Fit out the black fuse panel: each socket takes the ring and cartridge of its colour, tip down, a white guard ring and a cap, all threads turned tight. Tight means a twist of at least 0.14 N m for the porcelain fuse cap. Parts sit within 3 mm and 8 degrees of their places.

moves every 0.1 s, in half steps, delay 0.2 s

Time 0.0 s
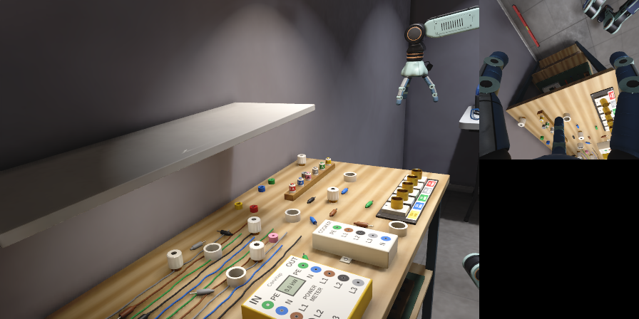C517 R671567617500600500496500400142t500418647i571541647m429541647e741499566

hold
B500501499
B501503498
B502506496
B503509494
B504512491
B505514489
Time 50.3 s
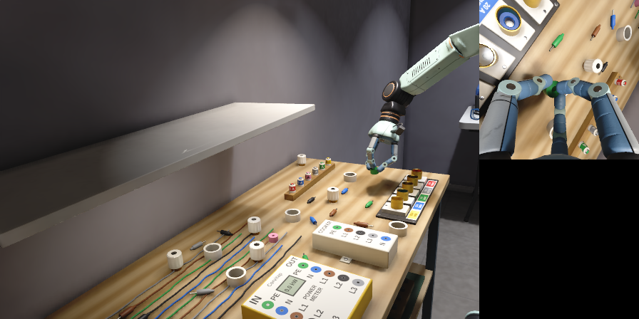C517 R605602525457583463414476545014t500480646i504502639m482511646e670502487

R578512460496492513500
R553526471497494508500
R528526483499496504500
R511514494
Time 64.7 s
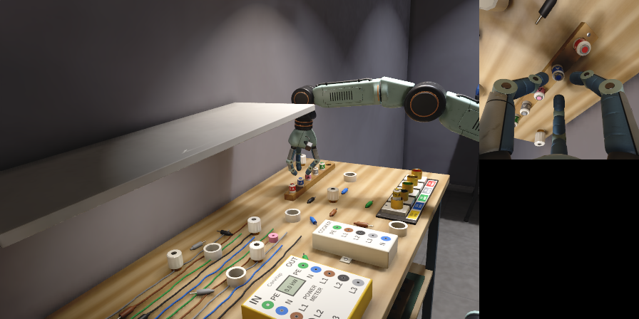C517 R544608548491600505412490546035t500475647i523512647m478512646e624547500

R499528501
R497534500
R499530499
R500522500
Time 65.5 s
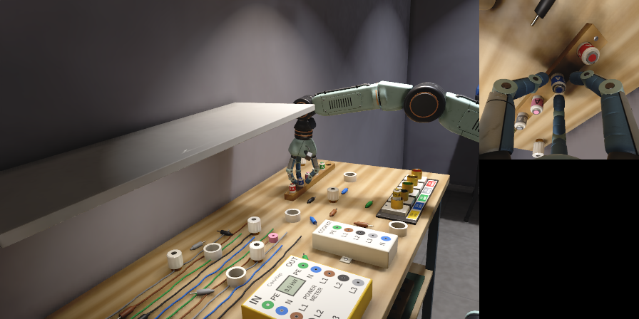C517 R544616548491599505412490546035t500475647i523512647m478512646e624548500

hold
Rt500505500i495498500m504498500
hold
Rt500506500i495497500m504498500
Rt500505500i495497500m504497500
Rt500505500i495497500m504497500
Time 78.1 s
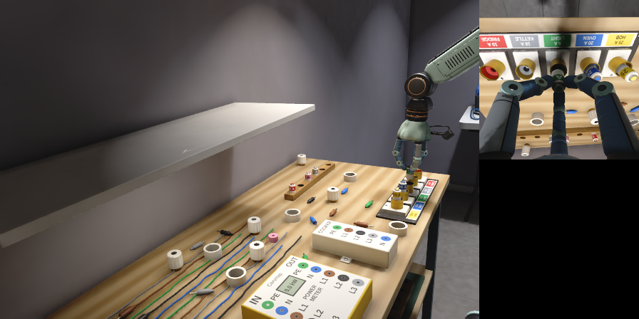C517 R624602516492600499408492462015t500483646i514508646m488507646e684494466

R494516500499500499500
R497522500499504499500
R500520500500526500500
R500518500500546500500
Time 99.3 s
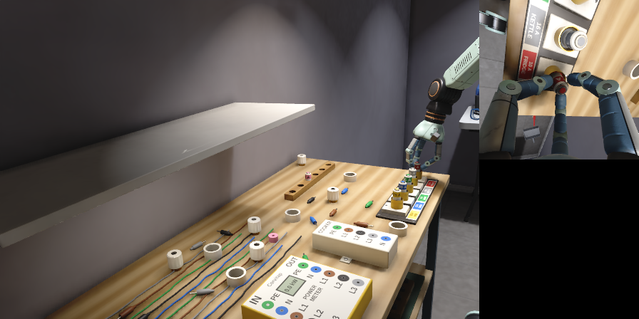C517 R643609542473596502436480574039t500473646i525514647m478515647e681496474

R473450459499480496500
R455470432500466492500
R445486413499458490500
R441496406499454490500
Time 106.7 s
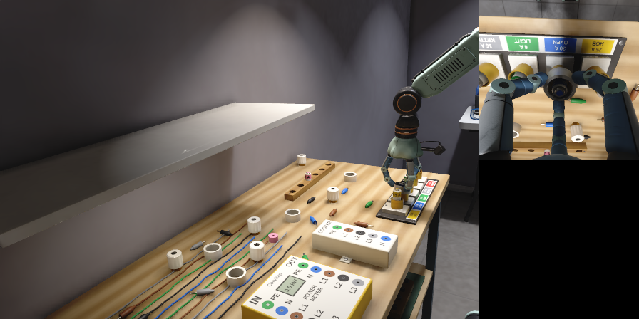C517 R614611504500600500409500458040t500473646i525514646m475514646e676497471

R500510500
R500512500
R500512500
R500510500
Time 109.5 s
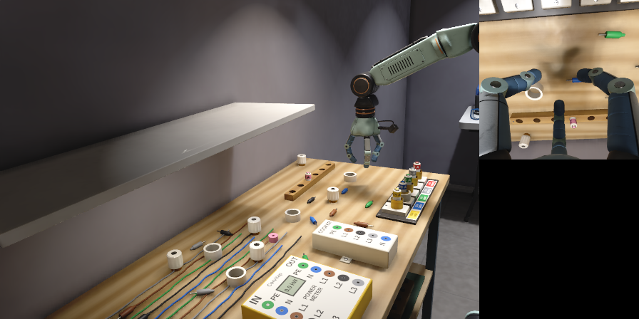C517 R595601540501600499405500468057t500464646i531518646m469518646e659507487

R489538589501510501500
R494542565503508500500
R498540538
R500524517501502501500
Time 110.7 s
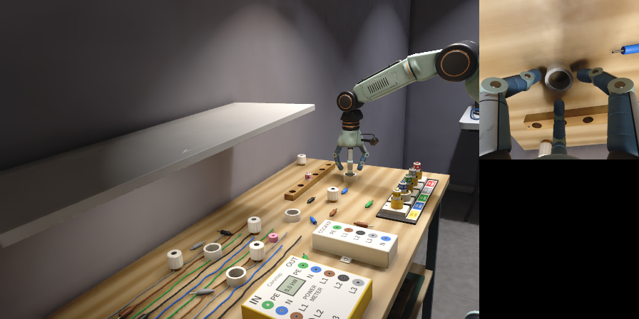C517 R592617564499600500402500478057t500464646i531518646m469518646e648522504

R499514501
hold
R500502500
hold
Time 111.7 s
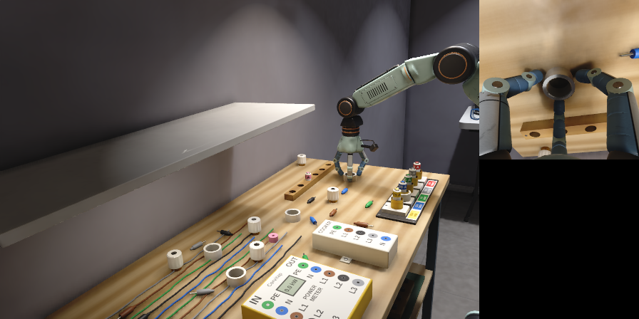C517 R592622564499600500402500478051t500467646i529517646m471517646e647524505

Rt500504500i497498500m503498500
Rt500499500i496498500m503498500
Rt500502499i496497499m504498499
Rt500509497i489493496m511494496
Rt500515495i483490492m517490492
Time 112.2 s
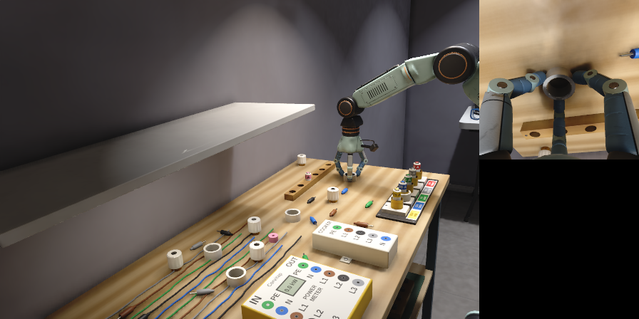C517 R592622564499600500402499478043t500470646i525515647m475515647e647524505

R501496499t500515494i482490491m518489491
R507472490500498497500m517490492
R516450476t500514495
R531444452497496497500
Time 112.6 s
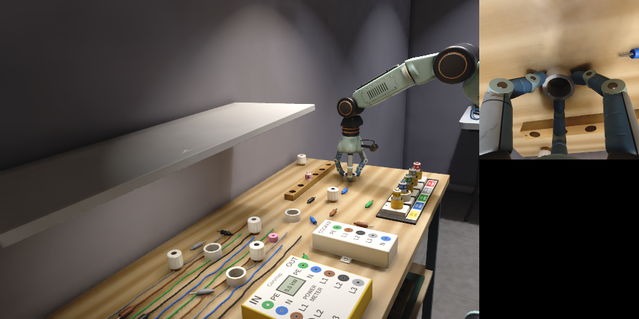C517 R592621563500600500402500478040t500472646i524514646m476514646e648523504

R547450431496492496500i483489492
R556456420496490496500
R557462416497490497500
R557464416497490497500
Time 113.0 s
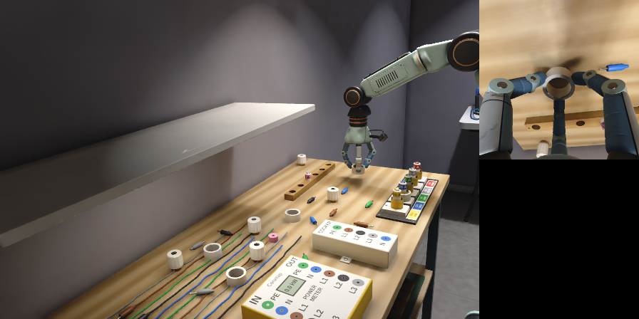C517 R600609552502600499404502474040t500472646i524514646m476514646e657511493

R559464414499490499500
R559462414500488500500
R557466416500488500500
R554480421501488501500
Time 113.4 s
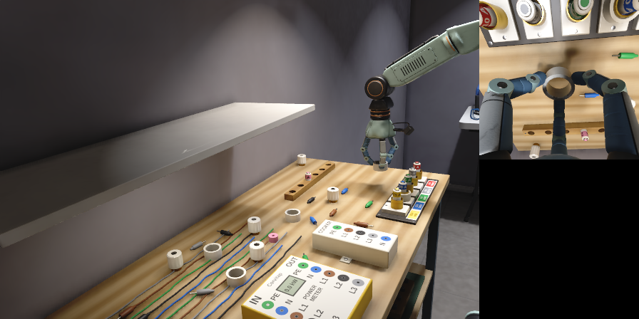C517 R612601533502600499406502467040t500472646i524514646m476514646e671500478

R546498432500490503500
R527522459499494501500
R510540485500498500500
R501532499
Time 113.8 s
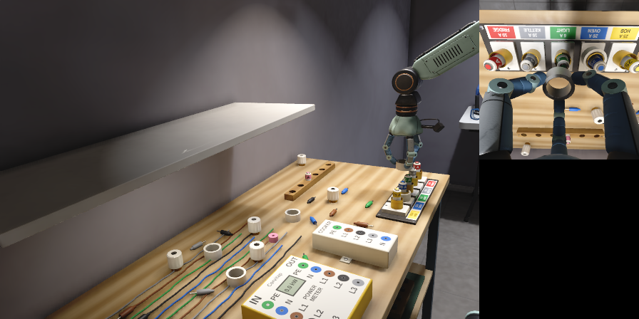C517 R623599517500600500409500459040t500472646i524514646m476514646e682495468

hold
hold
hold
R500500500
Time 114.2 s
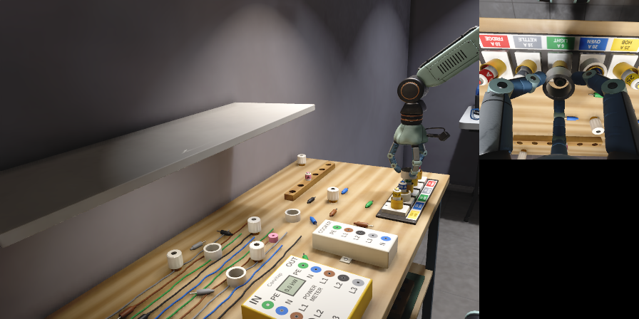C517 R624604517501600500409501459040t500472646i524514646m476514646e681495469

R499504499500498500500
R499508499500496500500
R499512499500494500500
R500512500500494500500
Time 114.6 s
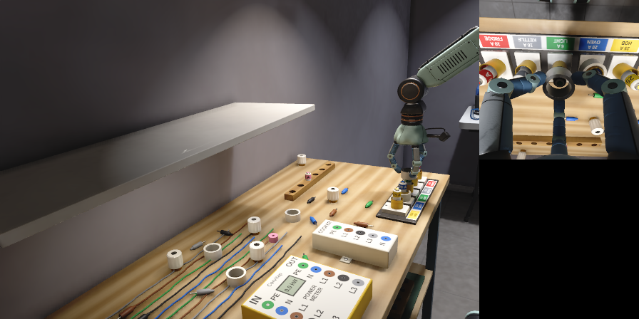C517 R623604516501600500409501458040t500472646i524514646m476514646e681495469

R500510500500494500500
R499510499500496500500m516489493
R499512499500496500500
R499512499500496500500
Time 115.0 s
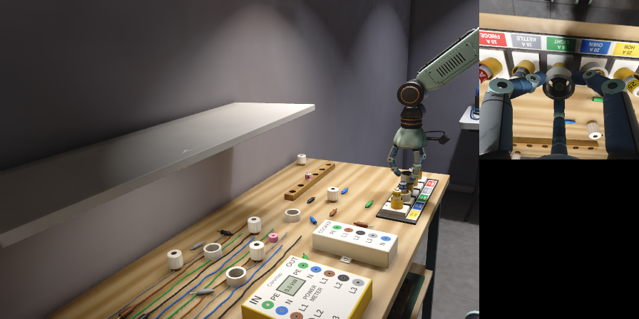C517 R623607516501600500411501454040t500472646i524514646m476514646e679496470

R500512500
R499510501
R500510500
R500510500
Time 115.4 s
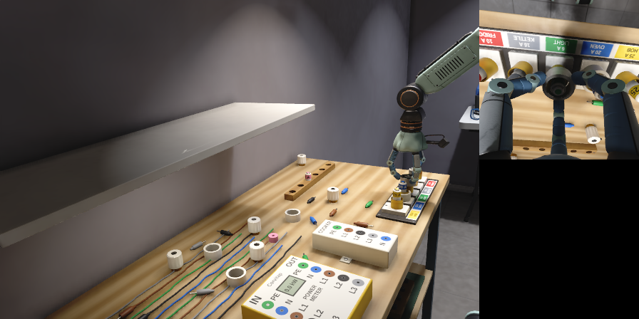C517 R623610516501600500412501452040t500472646i524514646m476513646e678496471

R500512500
R500512500
R500512500
R500510500
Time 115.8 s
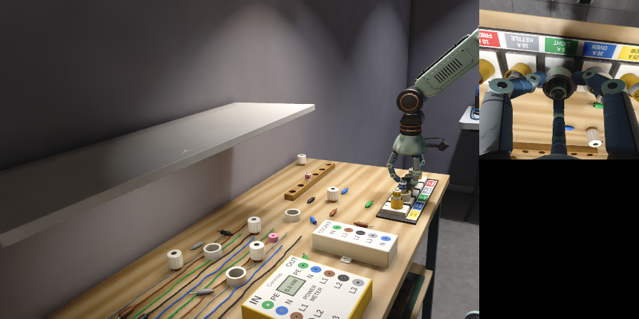C517 R623612516501600500412501452040t500471646i524514646m476513646e677497472

R500510500
R500512500
R500512500
R500510500i484489492
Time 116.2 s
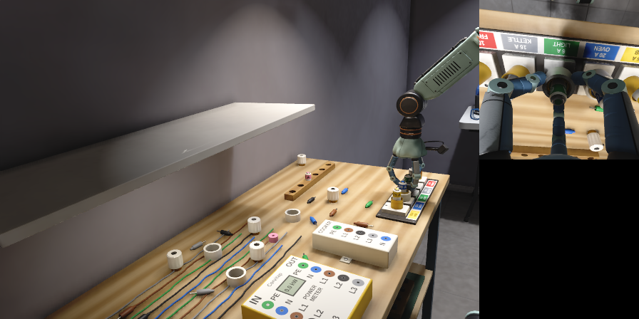C517 R623615516501600500412501452040t500471646i524514646m476513646e676497473

R500506500
hold
hold
R500502500500496500500t500508497i491494496m510495496
R500502500500494500500t500501500i499499500m501499500
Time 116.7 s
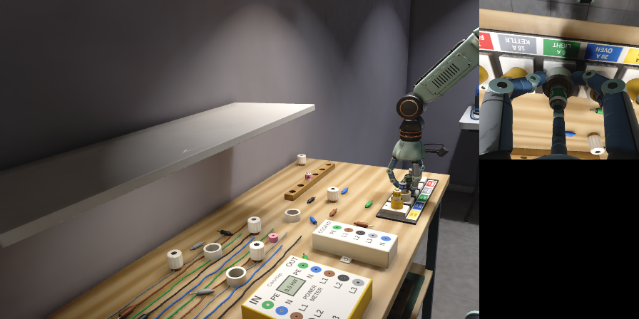C517 R623616516501600500412501452040t500471646i524514646m476513646e675497474

R500502500500492500500t500498500i502501500m498501500
R500500500500492500500t500496500i503502500m496502500
Rt500494500i505503500m495503500
R500494500t500494500i506503500m495503500
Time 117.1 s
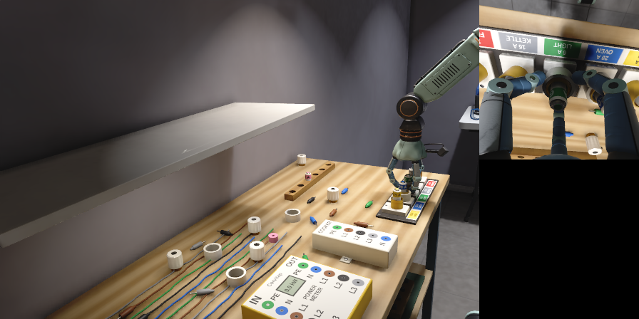C517 R623616516501600501415501448044t500469646i526515646m474514646e675497474

R500474500t500497500i504502500
R499450501
R497430503500504500500
R497420503500506500500i500500501m500501501
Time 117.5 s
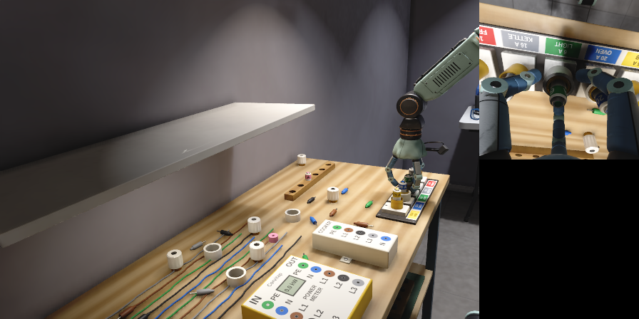C517 R623612516500600501415501447056t500464646i531518646m469517646e678496472

R499414501497506500500
R500416500497508500500
R503438497500506500500
R504464496500504500500
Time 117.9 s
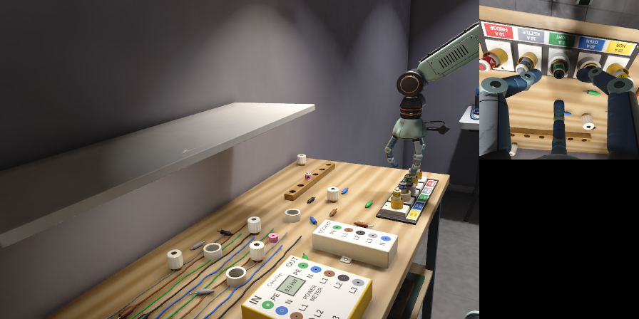C517 R622594517500600500413500451056t500464646i531518647m469518647e684494466

R501484499
hold
hold
hold
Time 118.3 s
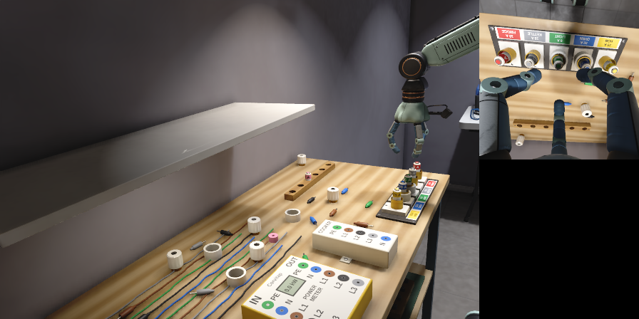C517 R623587516500600500412500453056t500464646i531518647m469518647e686494465

hold
B500503500
B500508500
R500500497 B500514499
B500520499
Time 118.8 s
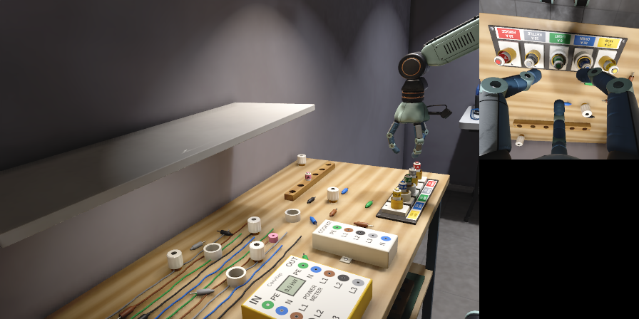C517 R623587516500600500412500453056t500464646i531518647m469518647e686494464

B501524499
B501528499
B501531498
B501534498
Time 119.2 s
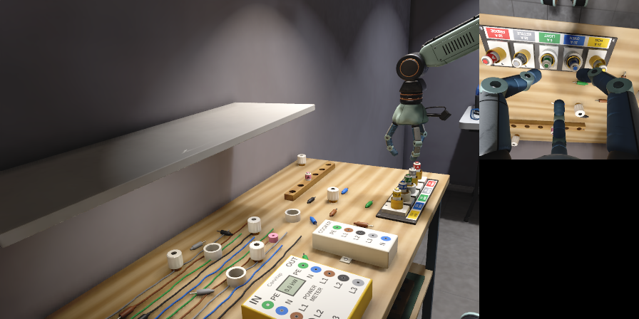C517 R617587508500600500411500454056t500464646i531518647m469518647e679494456

B500535499
B500535499
B501535498
B501534498
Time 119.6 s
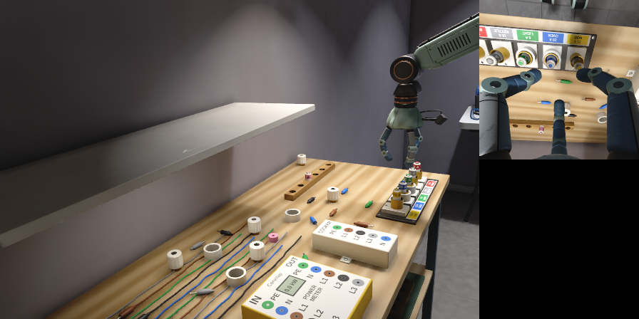C517 R609587498500600500411500454056t500464646i531518647m469518647e672494446

B501531499
B500527499
B500523499
B500518499
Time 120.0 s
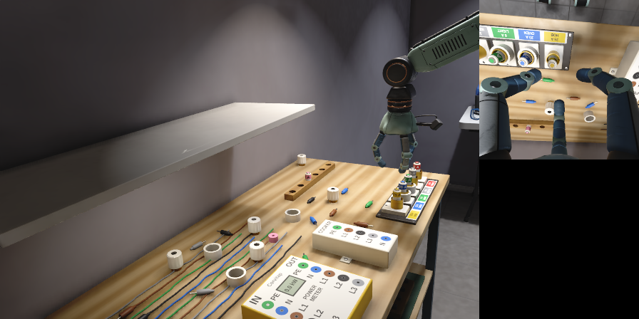C517 R599587486500600500411500454056t500464646i531518647m469518647e662494433

B501513499
B501508500
hold
hold
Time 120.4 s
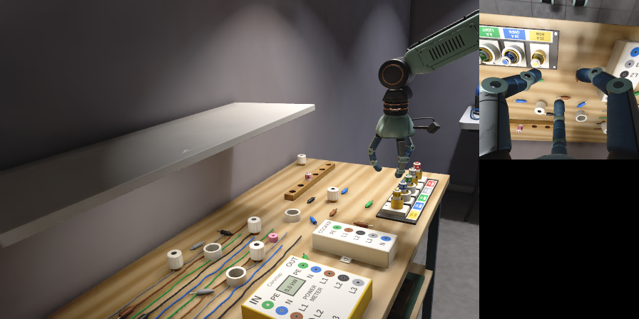C517 R595587480500600500411500455056t500464646i531518647m469518647e658494428

hold
hold
hold
R476504487501506501500t500496501i503502500m497502500
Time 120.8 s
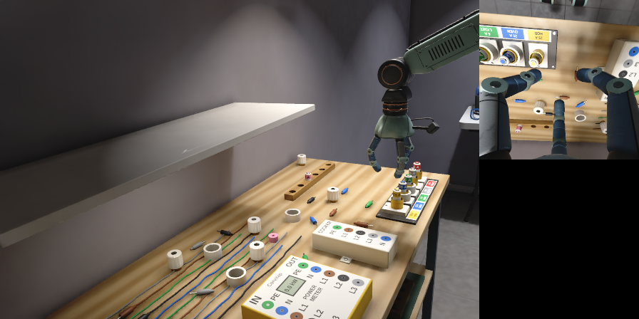C517 R595587480500600500411500455056t500464646i531518647m469518647e658494428

R448510473500514503500
R422516461500522506500
R408518456501528507500t500499500
R404518451500532508500
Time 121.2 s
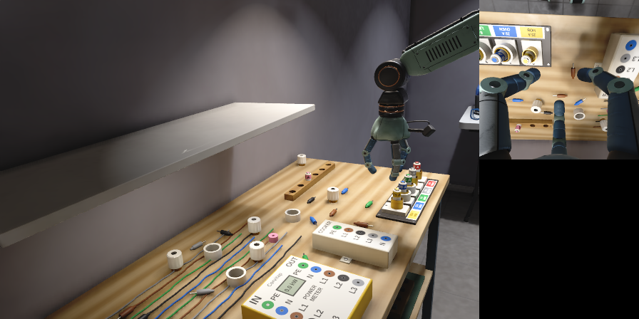C517 R587589476499600500408499461062t500460647i533519647m467520647e654495431

R404518451499534510500
R404518451499534510500
R406518453499534510500
R410516454497536511500
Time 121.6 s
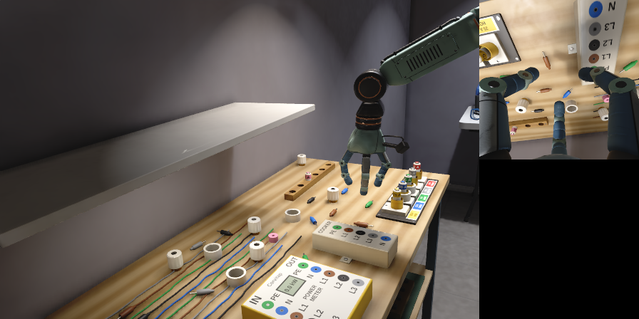C517 R566593466494600502401494485063t500460647i534520647m466520647e644498435

R414516456496536513500
R417516458494534511500
R418516460494534511500
R418516460493534513500
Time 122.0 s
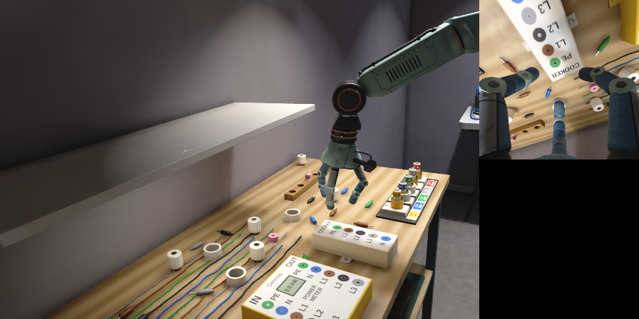C517 R547597456487599502401487511063t500460647i534520647m466520647e632502436

R422514461493534513500
R425514461493534513500
R427514463493534513500
R427514463491534514500
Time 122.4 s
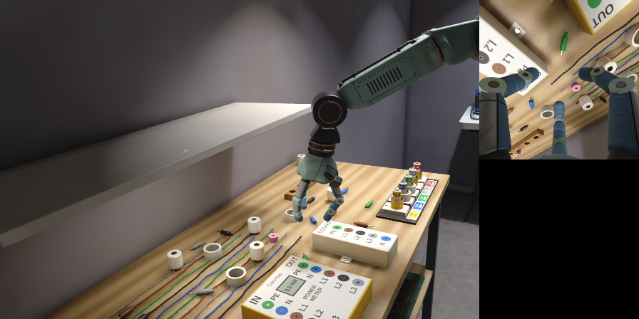C517 R531600449481598502408481534063t500460647i534520647m466520647e623506435

R428514464490534513500
R430514466490532513500
R432514466490532513500
R432514466489532514500
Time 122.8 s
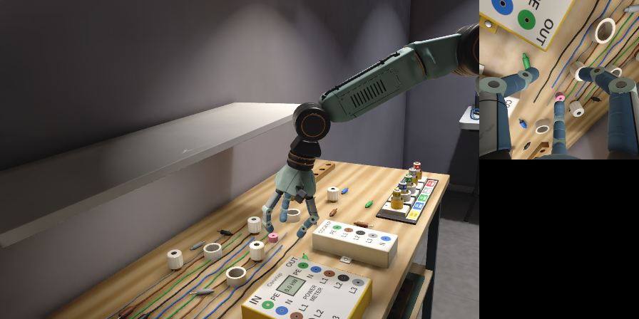C517 R513603440473596502423477560063t500460647i534520647m466520647e611514432

R431514467487532515500
R431516467486532514500
R432520468487530513500
R444528474490524510500
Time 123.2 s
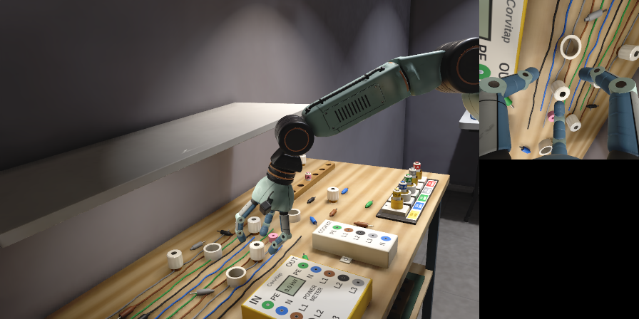C517 R497606432464593502443476579063t500460647i534520647m466520647e602521430

R458530483491516508500
R477518491
R494506497
R500500500
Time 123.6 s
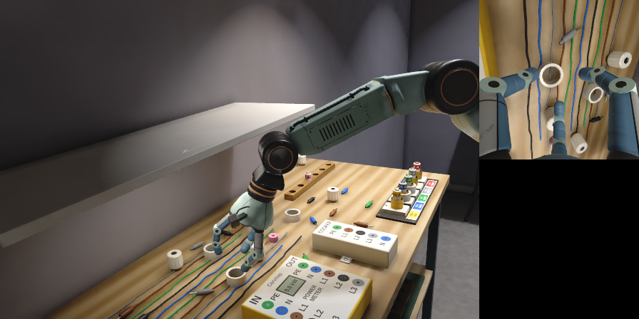C517 R486612427459591501458479588063t500460647i534520647m466520647e595528428

hold
R499502501
R496514501
R493528501501502501500
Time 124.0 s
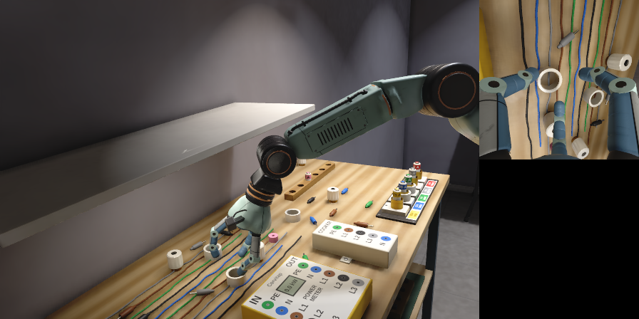C517 R486612427458591501458479588063t500460647i534520647m466520647e595529428

R490532501
R489528500500500500500
R490520501
R493512501
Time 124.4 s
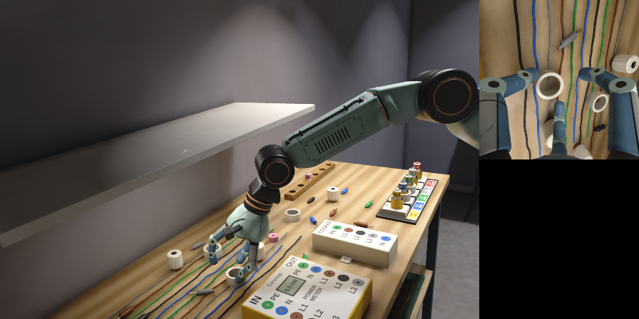C517 R484618427458591502459479588063t500460647i534520647m466520647e593532427

R497504500
R500502500
hold
hold
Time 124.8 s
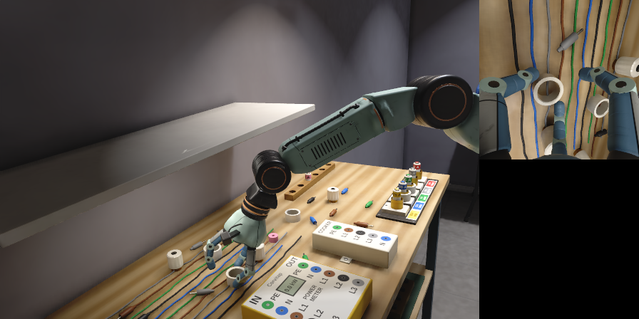C517 R483620427458591502458479588063t500460647i534520647m466520647e592533427

Rt500506500i495497500m505497500
hold
Rt500506500i495497500m505497500
Ri498499500m502499500
Rt500506498i493496498m507496498
Rt500511496i487492495m514491495
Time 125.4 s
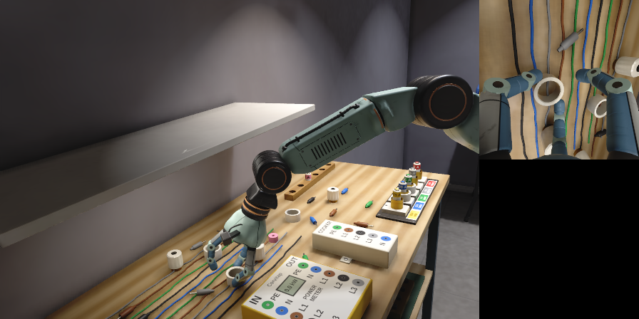C517 R483620427458591502458479588053t500465647i530517647m470518647e592533427

Rt500516494i481489491m520487491
Ri486492494m517486492
R504484504t500516495i491495497m515483493
R513458510500502500500t500515495i498499500m510482494
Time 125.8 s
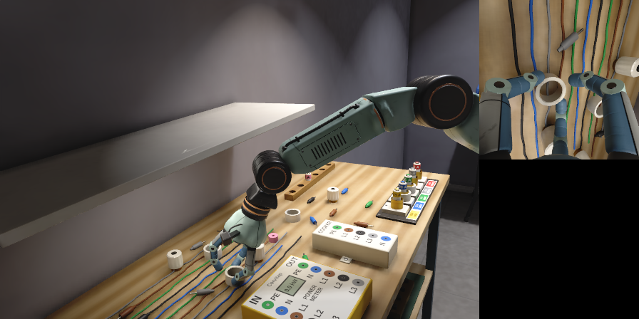C517 R483620427458591502458479588036t500469646i514508641m477520645e592533427

R530444524500506497500t500512497i503502502m506483496
R552448541499512493500t500509498i507504504m502485498
R572460553497516491500t500507498i509505504m500487498
R586474556497516489500t500506499i508505504m500490499
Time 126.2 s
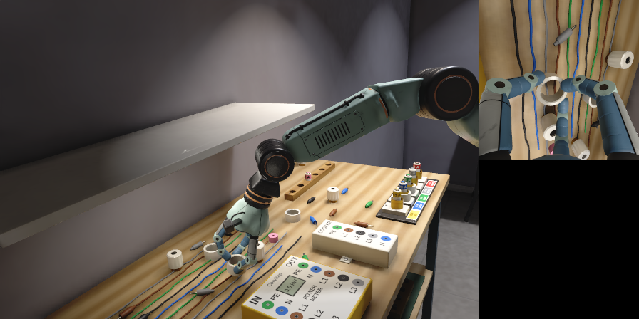C517 R488611431459591503461479590034t500468646i511507640m477519646e598526430

R590484557497518489500t500505499i507504503m501493499
R590490560499520490500t500504499i505503502m502494499
R587492563499520493500m503495499
R587492563499522493500i502501500
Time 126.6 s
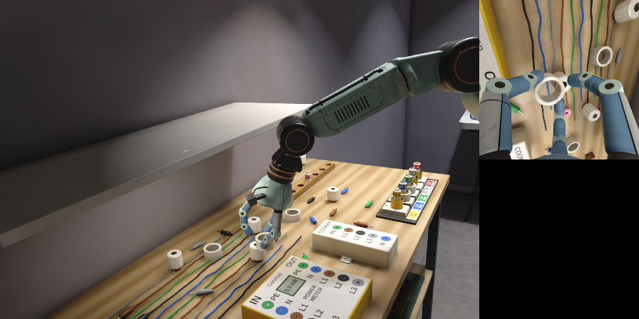C517 R506606444466594506472484595044t500467647i521512645m472517647e611514434

R587490563499522493500t500507498i499499499m507493497
R589490561499524493500i497498499m508492497
R589492561500524494500t500509497i495497498m510491496
R590492563501526496500t500510497i494497498m511490496
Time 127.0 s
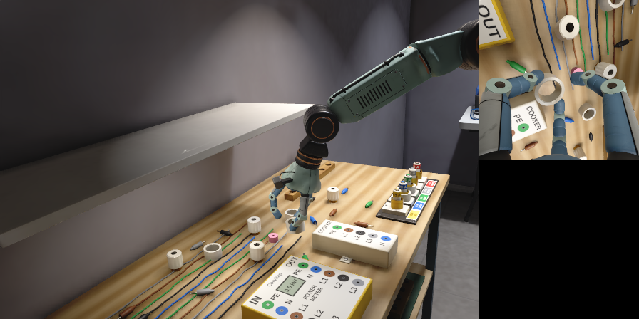C517 R526604457471595510487486598045t500468647i522513645m472517647e624506437

R589490564500526497500i496498498m510490496
R587490563500528497500t500508498i499500500m508490497
R587490563501530496500t500507498i503502501m505490497
R589490561503530497500t500505499i505503502m503492498
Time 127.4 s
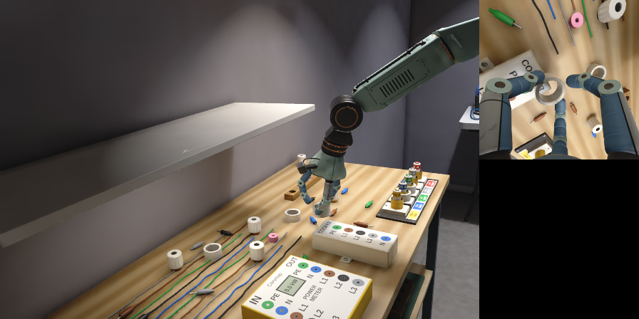C517 R543602469474596514504486599039t500468646i517510643m474518647e633502437

R589490561503530500500t500504499i505503502m502493499
R587490563503530500500
R587490563503532500500t500507498i499499499m506492497
R589492564504534499500t500508498i497498499m508491497
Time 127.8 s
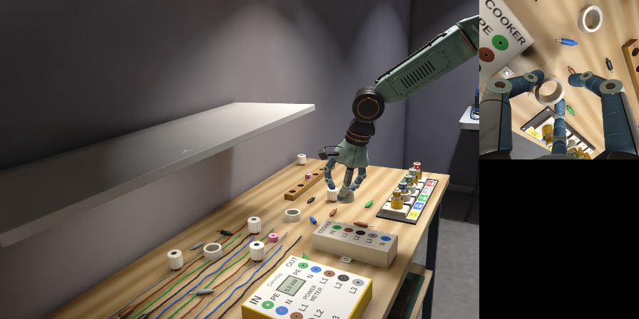C517 R565600485479596521528485595044t500468647i521513645m472517647e647497435

R590492563504534499500m509491497
R589490564506536500500t500509497i497498499m509491496
R587490563506536500500t500508498i499499500m508491497
R587490563506536500500t500506498i501501500m506492497
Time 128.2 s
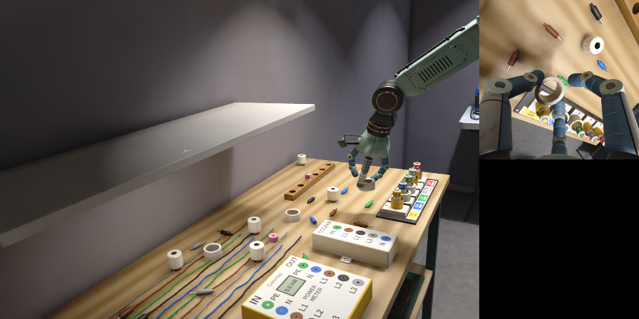C517 R585598499485595528551484585042t500468647i519511644m472517647e653495432

R587490563506536500500t500505499i503502501m504492498
R587490563506536500500t500504499i504503501m502494499
R586490564508536500500t500505499i503501501m503493499
R587490566508538500500t500507498i500499500m506492498
